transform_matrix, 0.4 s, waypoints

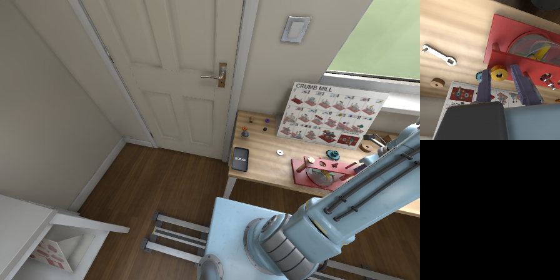R 402 -362 132, 1 0 -100, -46 89 -1, 34. Base. Camera 12 202 659, 58 14 -80, 23 -97 0
matrix: -0.886 -0.464 0.007 0.402 -0.464 0.886 -0.003 -0.362 -0.005 -0.006 -1.000 0.132; gripper: 0.034
base: 0.000 0.000 0.000

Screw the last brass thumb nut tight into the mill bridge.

matrix: -0.183 -0.983 0.004 0.411 -0.983 0.183 -0.001 -0.352 0.000 -0.004 -1.000 0.132
